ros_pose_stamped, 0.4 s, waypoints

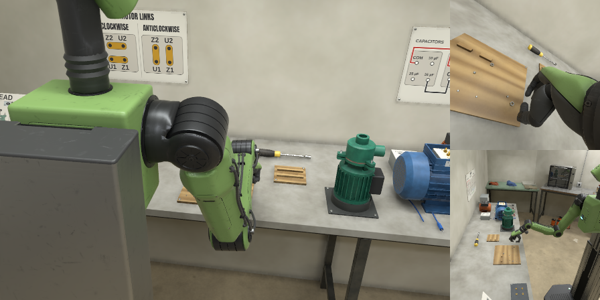R 587 -232 46, 0 0 -100, 97 -23 0, 7, tips 17 31 106, 18 63 107, 6 43 74, -10 40 65. Base. Camera -530 -286 767, 88 10 -46, 12 -99 2
pose: {position: {x: 0.5866, y: -0.2317, z: 0.0464}, orientation: {x: -0.783, y: -0.622, z: 0.002, w: 0.001}}
gripper: {position: 0.0074}
thumb: {thumb_x: 0.0174, thumb_y: 0.0305, thumb_z: 0.1056}
index: {index_x: 0.0179, index_y: 0.0626, index_z: 0.1068}
middle: {middle_x: 0.0061, middle_y: 0.0434, middle_z: 0.0740}
ring: {ring_x: -0.0098, ring_y: 0.0402, ring_z: 0.0654}
base: {forward: 0.0000, left: 0.0000, turn_left: 0.000}

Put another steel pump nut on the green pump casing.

pose: {position: {x: 0.5902, y: -0.2199, z: -0.0046}, orientation: {x: -0.768, y: -0.640, z: 0.000, w: 0.000}}
gripper: {position: 0.0102}
thumb: {thumb_x: 0.0173, thumb_y: 0.0292, thumb_z: 0.1061}
index: {index_x: 0.0175, index_y: 0.0647, index_z: 0.1073}
middle: {middle_x: 0.0058, middle_y: 0.0435, middle_z: 0.0743}
ring: {ring_x: -0.0098, ring_y: 0.0403, ring_z: 0.0656}
base: {forward: 0.0002, left: 0.0000, turn_left: 0.000}
